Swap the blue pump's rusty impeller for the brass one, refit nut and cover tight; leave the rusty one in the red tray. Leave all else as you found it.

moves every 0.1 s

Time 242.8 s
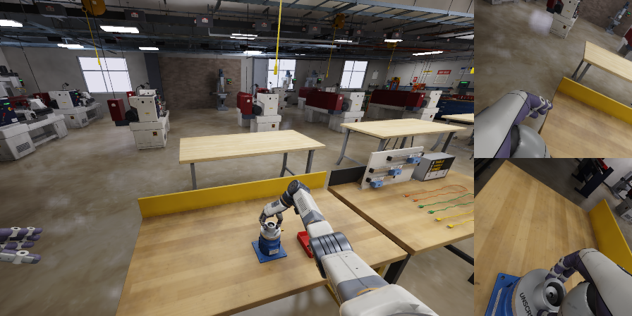C524 R538660412500600500400500507036t515520624i524572625m506571625r490543556l478541551e562608333 L390585319561558554573486433096t515512623i521394624m504394625r487393622l472396602e397620230

hold
R500499501500502500500
R500499501500505500500
R500499501500512500500
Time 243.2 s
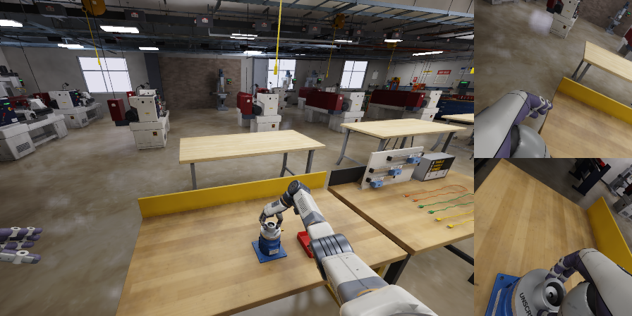C524 R538660412500600500401500512036t515520624i524572625m506571625r490543556l478541551e562609333 L390585319561558554573486433096t515512623i521394624m504394625r487393622l472396602e397620230

R500500500500520500500
R500500500500531500500
R500500500500541500500
R500500500500551500500
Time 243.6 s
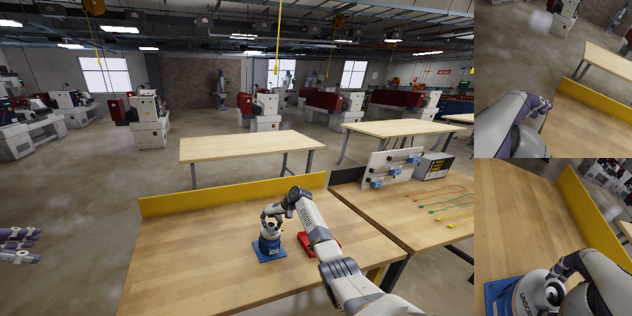C524 R538660412500600500416501554036t515520624i524572625m506571625r490543556l478541551e566619323 L390585319561558554573486433096t515512623i521394624m504394625r487393622l472396602e397620230

R501500500500558500500e495536463
R500500500500562500500
R500500500500564500500
R500500500500563499500e458519487
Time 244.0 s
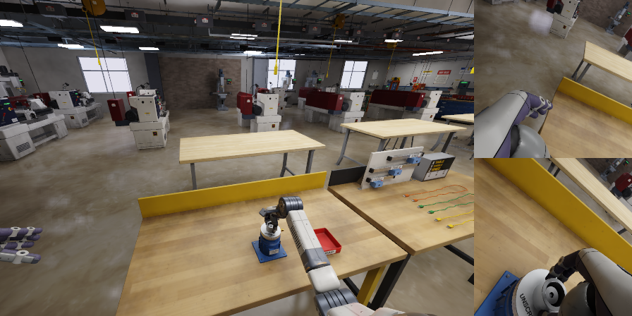C524 R539660412500600499473501596036t514520624i524571625m506571625r490543556l478541551e561632311 L390585319561558554573486433096t515512623i521394624m504394625r487393622l472396602e397620230

R500500500500564499500
R500500500500563499500
R500501500500563499500
R500501501499562499500
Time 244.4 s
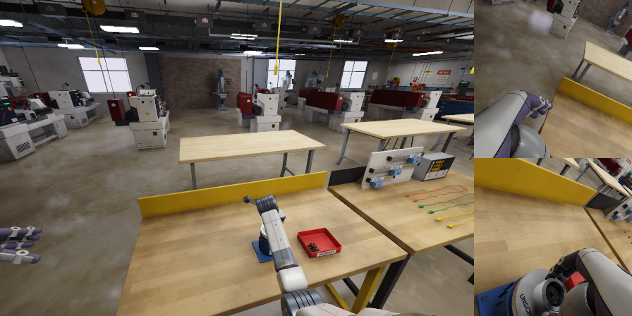C524 R539660412499600501565500576036t514520624i524571625m506571625r490543556l478541551e541634312 L390585319561558554573486433096t515512623i521394624m504394625r487393622l472396602e398620230

R500500501499562499500t503522494i499489497
R500500501499561499500
R500500501499559499500
R500500500499546500500
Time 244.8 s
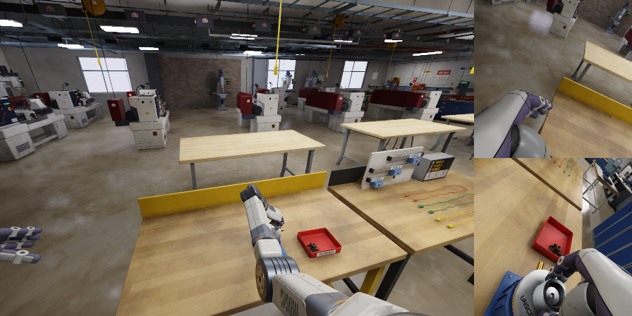C524 R539661412500600501600500505036t512520624i524571625m506571625r490543556l478541551e526619325 L390585319560558554573486433096t515512623i521394624m504394625r487393622l472396602e398620230

R500500500499532500500t506523495
R500500500499517500500
hold
hold
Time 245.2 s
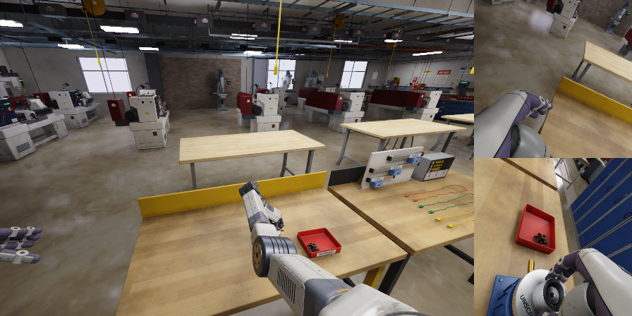C524 R539661412500600501599500484036t513520624i524571625m506571625r490543556l478541551e524609333 L390585319560558554573486433096t515512623i521394624m504394625r487393622l472396602e397620230

hold
R500500501499498500500t504514498i499493499m500494499
R500500501499495500500t501502500i500499500m500499500
R500500501499488500500t500498500i500502500m500502500
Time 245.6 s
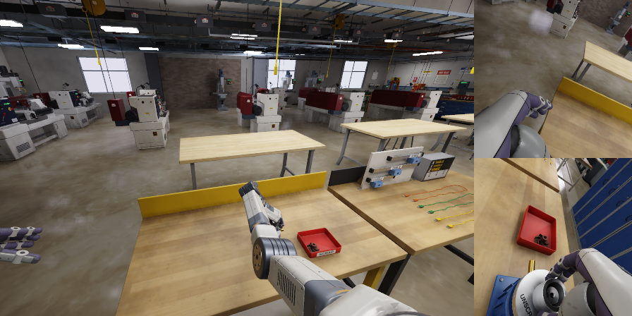C524 R539660412500600501599500488038t514519624i524572625m506572625r490543556l478541551e524610332 L390585319561558554573486433096t515512623i521394624m504394625r487393622l472396602e397620230

R500501501499480501500t500496500i500504500m500504500
R500501500499469501500i500504500m500504500
R500501499499460500500
R500500499500451500500i500502500m500502500r500498502l500499501e525540466
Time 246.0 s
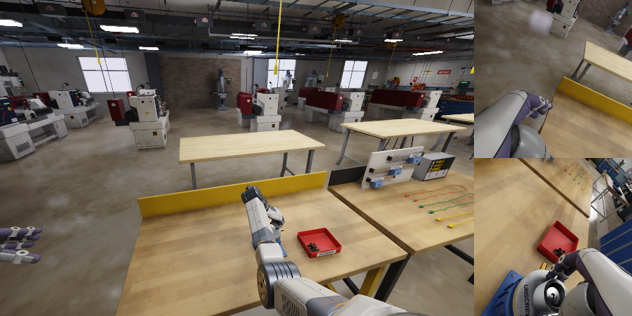C524 R539661412500600499595500532045t514516624i524576625m506576625r490543556l478541551e527622323 L390585319561558554573486433096t515512623i521394624m504394625r487393622l472396602e397620230

R500500499500447500500t501500500r500497504l500499503
R500500500500445500500r500498507l501497504
R500500500500445500500l501499506
R500500501500444500500r500500503l500500504
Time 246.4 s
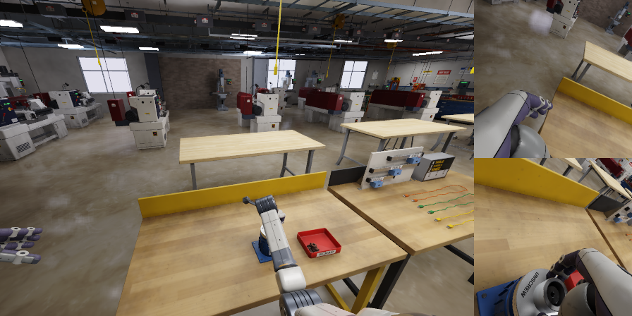C524 R538661412501600499555500584046t514516624i524577625m506577625r490541562l479539555e540633312 L390585319561558554573486433096t515512623i521394624m504394625r487393622l472396602e397620230

R501500501500445501500r500500502l500500502
R501499500500444501500r500500502l500500502
R501499500500445501500r500500502
R501500500500445501500r500500502
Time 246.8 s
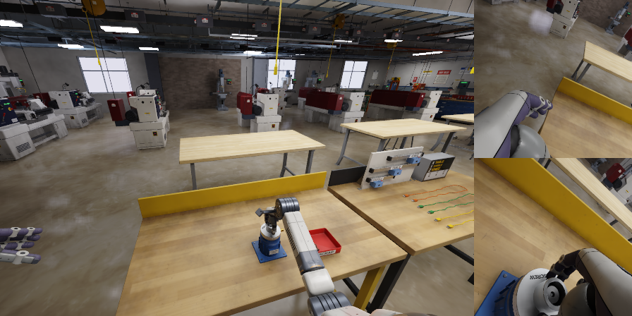C524 R538661411502600500473501596046t515516624i524577625m506577625r490541565l478539559e557633310 L390585319561558554573486433096t515512623i521394624m504394625r487393622l472396602e397620230

R501500501500444502500
R501500501499445502500
R501499501499448501500l500500501
R501498501500458501500
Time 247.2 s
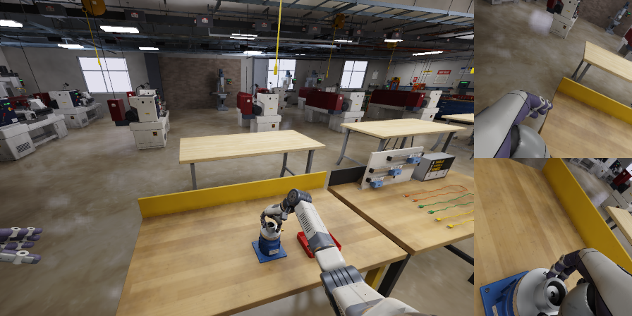C524 R538661411501600500415501553046t515516624i524577625m506577625r490541566l478539559e567623320 L390585319560558554573486433096t515512623i521394624m504394625r487393622l472396602e397620230

R501498500500472502500
R500499500500486501500
hold
R500500500500499500500
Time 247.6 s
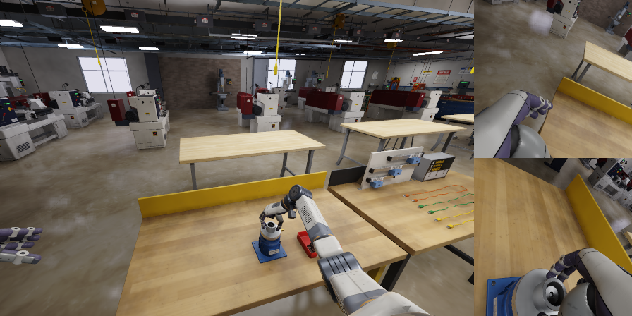C524 R539661412500600501407500537046t515516624i524577625m506577625r490541566l478539560e566617325 L390585319561558554573486433096t515512623i521394624m504394625r487393622l472396602e397620230

hold
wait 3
Rt500505500i500495500m500495500
R500500500499501500500
R500500500499502500500t500505500i500495500m500495500
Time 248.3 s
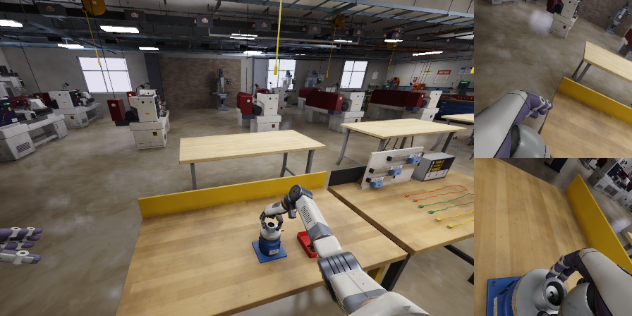C524 R539661412500600500407500537040t515519624i524574625m506574625r490541566l478539560e566617325 L390585319561558554573486433096t515512623i521394624m504394625r487393622l472396602e397620230

R500500500500505500500t500501500i499500500m501500500
R501500500500511500500t501507499i499496499m500496499r500500499l501500499
R501500500500519500500t502516497i499492499m500493498r500500497l501500497
R500500500500531500500t502522495i499488498m500489497
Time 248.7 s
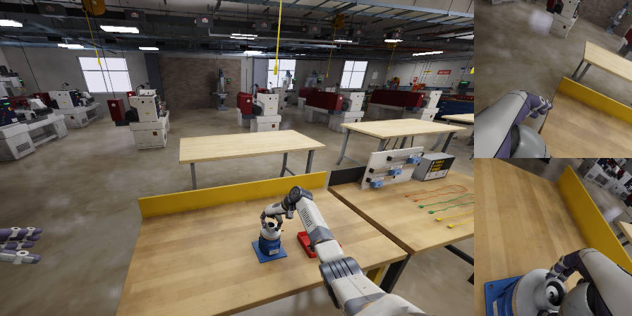C524 R539661412500600500411500546038t514520624i524573625m506573625r490541565l479539559e567620322 L390585319561558554573486433096t515512623i521394624m504394625r487393622l472396602e398620230

R500500500500540500500t502520495m500490497r500500497l501500497e497527473
R500501500500548500500t502522495i498487497m500489497r500500497l501500498
R500501500500553500500t503521495l501500498
R500500500500555499500r500500497l500500498e470521482
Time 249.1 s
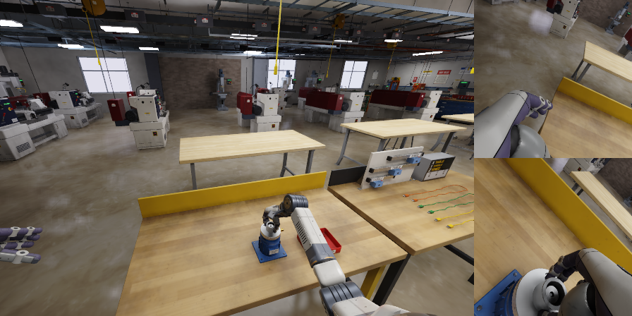C524 R539661412500600500459500591036t514521624i525572625m506572625r490540561l479539555e564630312 L390585319561558554573486433096t515512623i521394624m504394625r487393622l472396602e397620230

R500501500500555499500l500500498
R500501501500555500500
R500501501500555500500r500501497l500501498
R500501501499556499500
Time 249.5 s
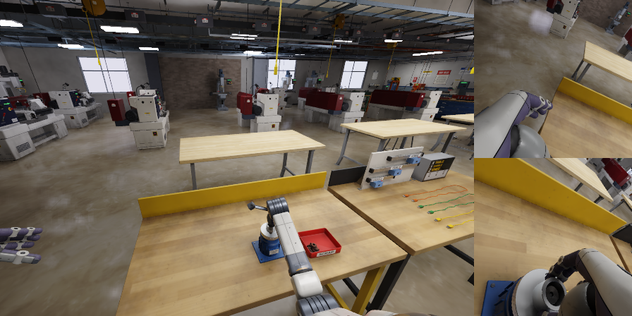C524 R539661412499600500524500597036t514521624i525572625m506571625r490540559l479539554e548635310 L390585319561558554573486433096t515512623i521394624m504394625r487393622l472396602e398620230

R500501501499556499500
R500501501499556499500t504522495r499501499l500501499
R500501501499555499500
R500501501499555499500
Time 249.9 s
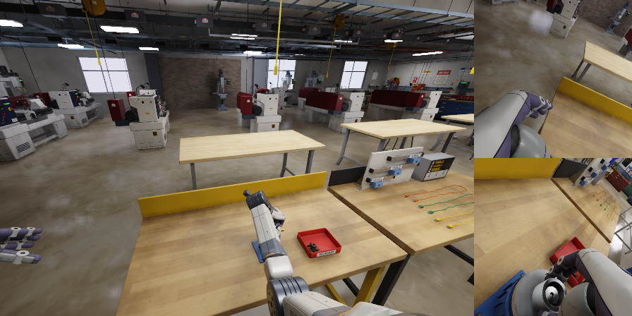C524 R539661412499600500589501545036t514520624i525571625m506571625r490542557l478541552e531627319 L390585319560558554573486433096t515512623i521394624m504394625r487393622l472396602e398620230

R500500501499553499500i498489498r500501499l500501499
R500500501499542500500
R500500501499529500500
R500500501499515500500
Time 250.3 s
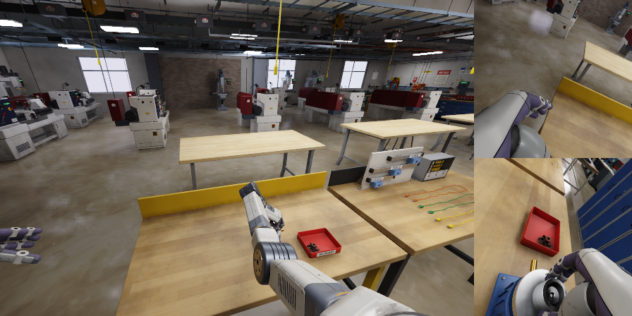C524 R539661412500600500599500489036t513520624i524571626m506571625r490542556l478542551e524610331 L390585319560558554573486433096t515512623i521394624m504394625r487393622l472396602e398620230

Rt506523494r500501500
hold
hold
R501500501500498500500t503512498i499494499m500495499
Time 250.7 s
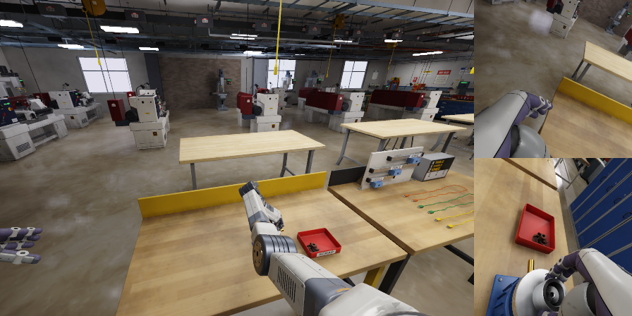C524 R539661412500600500599500484036t514521624i524571626m506571625r490543556l478542551e524608333 L390585319561558554573486433096t515512623i521394624m504394625r487393622l472396602e397620230

R501500501500495500500t499500500i500499500m500499500r500499500
R500500501500488500500t500498500i500502500m500502500
R500501501499480501500t499496500i500504500m500504500
R500501501499469501500t500496500i500507500m500506500r500499502l500499501
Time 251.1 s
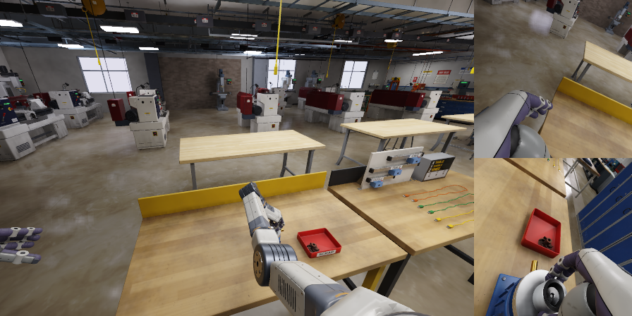C524 R539661412500600500600500498041t514517624i525573626m506574626r490542556l478542551e524614329 L390585319561558554573486433096t515512623i521394624m504394625r487393622l472396602e397620230

R500501500499459500500t501497500i500505500r500497503l501497503
R500500499500451500500t501499500i499502500m500502500r500499506l500499504e525541466
R500500499500447500500t501501500r500499504l500499503
R501499500500446500500r500500503l501499506
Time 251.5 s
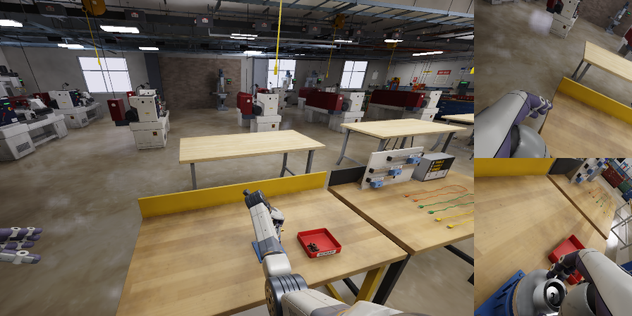C524 R539661412500600499582500558048t514515624i524578626m506578626r490540561l478540554e533629317 L390585319561558554573486433096t515512623i521394624m504394625r487393622l472396602e398620230

R500500500500445500500r500500502
R500500500500444501500r500500502e546513483
R500500500500445501500r500500502
R501499501500445501500r500500502
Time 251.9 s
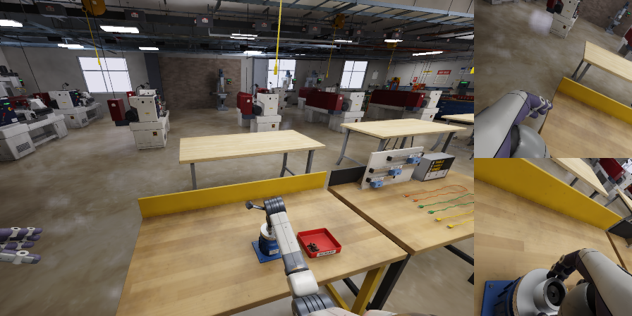C524 R538661411501600499520501598047t514516624i524578626m506578626r490540564l479539559e550635310 L390585319561558554573486433096t515512623i521394624m504394625r487393622l472396602e397620230

R501500501500445501500r500500502
R501500501500445501500
R501500501500445501500
R501500501499445502500
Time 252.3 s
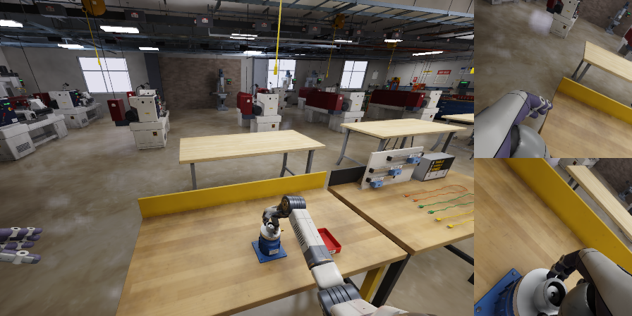C524 R538661411502600500447501585047t514516624i524578626m506578626r490540565l479539559e565629314 L390585319561558554573486433096t515512623i521394624m504394625r487393622l472396602e397620230

R501499501499447502500
R501498501500458502500
R501498500500472501500
R501499499500486501500
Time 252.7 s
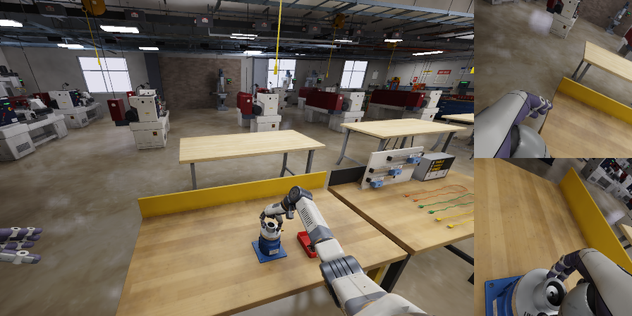C524 R538661412500600500410500544047t514516624i524578626m506578626r490540565l479539559e567618324 L390585319560558554573486433096t515512623i521394624m504394625r487393622l472396602e397620230

hold
hold
hold
hold
hold
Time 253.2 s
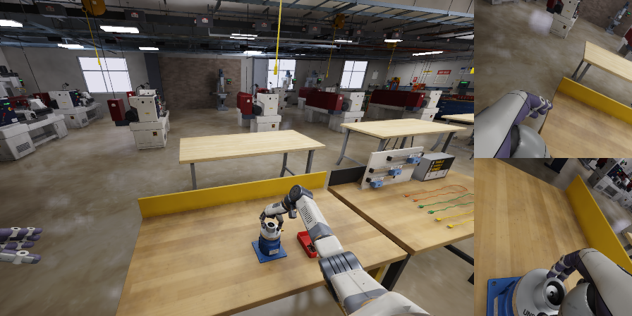C524 R539661411500600500407500537047t514516624i524578626m506578626r490540565l479539559e567617325 L390585319561558554573486433096t515512623i521394624m504394625r487393622l472396602e397620230

hold
R500501501
hold
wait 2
Rt501505500i500494500m500494500
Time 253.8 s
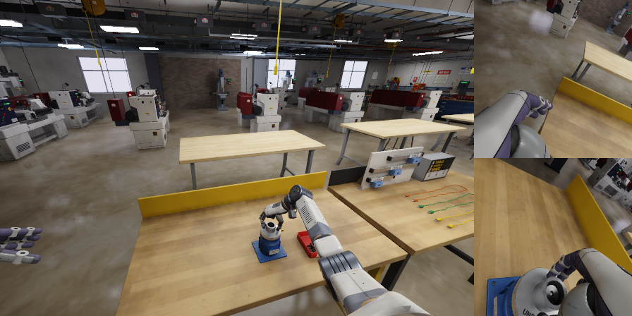C524 R539661412500600500407500537047t514516624i524578626m506578626r490540565l479539559e567617325 L390585319561558554573486433096t515512623i521394624m504394625r487393622l472396602e397620230

R500500500500501499500
R500500500500502499500t500505500i500494500m500494500
R500501500500505500500t500499500i500498499
R500501499500511501500t501508499i500494499m500496498
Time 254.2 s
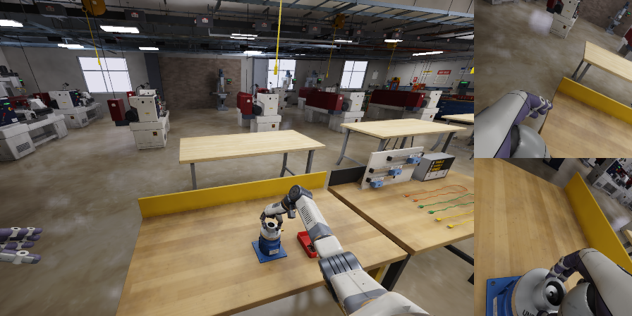C524 R539661412500600500408500540039t514519625i524573626m506572626r490540565l479539559e567617325 L390585319561558554573486433096t515512623i521394624m504394625r487393622l472396602e398620230

R500501499500519500500t502516497i499491498m500492497r500500497l500500498e501516485
R501500500500531500500t503523494i499489497m500490496
R501500500500540500500t503522495r500500497l501500497
R500500500500548500500t503522495i498488498m500489497r500500497l501501497e491527474
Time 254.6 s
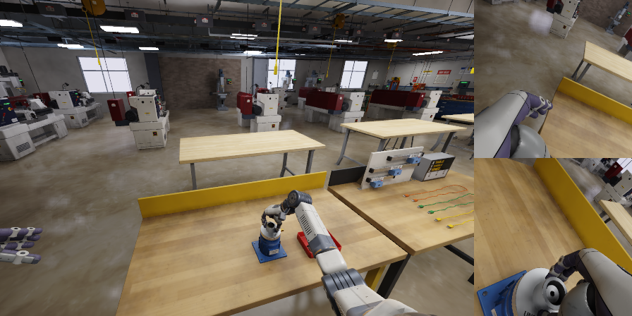C524 R539661412500600500430500571036t514521624i524572625m506572625r490540563l479539557e568625317 L390585319561558554573486433096t515512623i521394624m504394625r487393622l472396602e397620230

R499500500500552500500
R499500500500555500500i498488498r500500497l500500498
R500500500500556500500r500500497l500500498
R500500501500557500500
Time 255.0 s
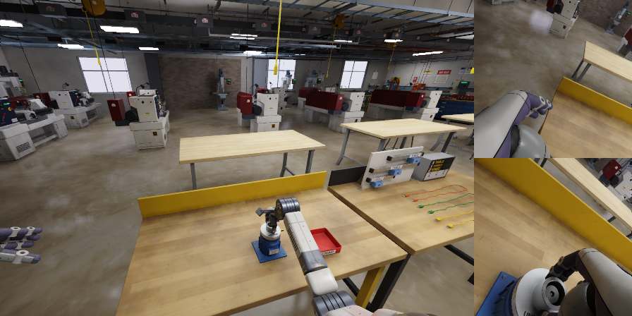C524 R539661412500600500486500599036t514520624i524572626m507572625r491540560l479539555e558634310 L390585319561558554573486433096t515512623i521394624m504394625r487393622l472396602e397620230

R499500501500556499500r500501498l500501498
R499500501499555499500
R499500501499555499500
R499500502499555500500t504523495r499501499l500501499
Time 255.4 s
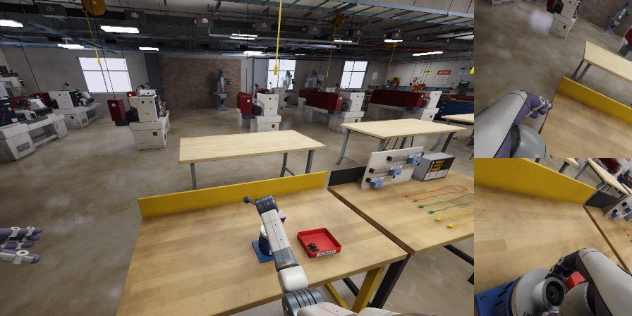C524 R539661412499600500566501575036t514520624i524571626m507571625r491541558l479540552e540632313 L390585319560558554573486433096t515512623i521394624m504394625r487393622l472396602e397620230

R499500502500555499500
R500500502499556499500
R500500502499553499500r500501499l500501499
R500500502499543500500
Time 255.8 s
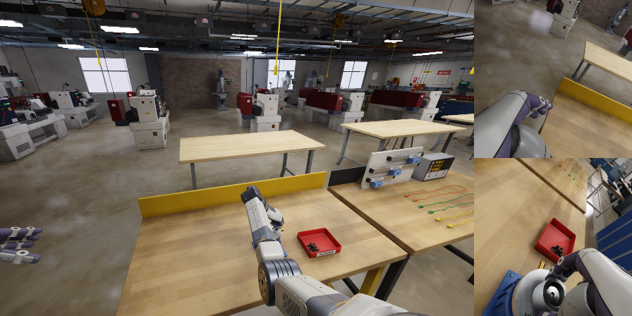C524 R539661412500600500598500519036t513519625i524571626m507571625r490541557l478541552e526618327 L390585319560558554573486433096t515512623i521394624m504394625r487393622l472396602e398620231

R500500501500529500500
R500500501500514500500t507524494r500501499
R500500501499505500500
hold
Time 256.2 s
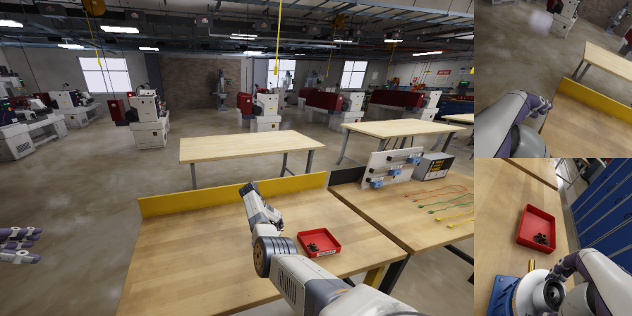C524 R539661412500600501599500484036t513519624i524571626m506571625r490543556l478542551e524609333 L390585319560558554573486433096t515512623i521394624m504394625r487393622l472396602e397620230

hold
hold
R500501501500500500500
hold
